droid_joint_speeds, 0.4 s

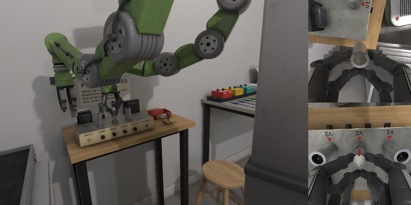R joints -18 27 30 47 133 129 80, 598 -28 129, 0 0 -100, 31 95 0, 15, tips 18 -15 146, 18 15 146, -18 6 146, -18 -4 146. L joints -2 30 25 60 116 153 105, 616 178 187, 0 0 -100, -97 22 0, 24, tips 19 20 146, 18 -20 146, -18 -6 146, -18 5 145. Torso joints 825. Base. Camera -137 481 366, 65 -73 -23, -75 -65 -5

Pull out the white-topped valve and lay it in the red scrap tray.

[0.00, 0.00, 0.02, 0.00, -0.02, 0.03, -0.02, 1.00, 0.000, 0.000, 0.000, 0.000, 0.000, 0.000, 0.000, 0.000, 0.000, 0.000, 0.000, 0.000, 0.00, 0.00, 0.01, 0.00, 0.00, 0.01, 0.00, 0.93, 0.000, 0.000, 0.000, 0.000, 0.000, 0.000, 0.000, 0.000, 0.000, 0.000, 0.000, 0.000, 0.000, 0.000, 0.000, 0.000]
